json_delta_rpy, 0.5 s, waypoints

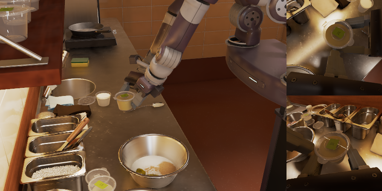R 551 -71 141, 63 63 -45, 71 -71 -1, 58. L 519 -22 165, 35 -40 -85, -76 -65 -1, 0. Camera 697 915 676, -18 -87 -46, -98 21 0

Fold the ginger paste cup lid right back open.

{"right": {"position": {"x": -0.4, "y": 0.0, "z": 0.4}, "rotation": {"roll": 0.0, "pitch": -0.1, "yaw": 0.0}, "grip": 0.54}, "left": {"position": {"x": 4.7, "y": -6.7, "z": 10.1}, "rotation": {"roll": 0.3, "pitch": -0.6, "yaw": -0.5}}}
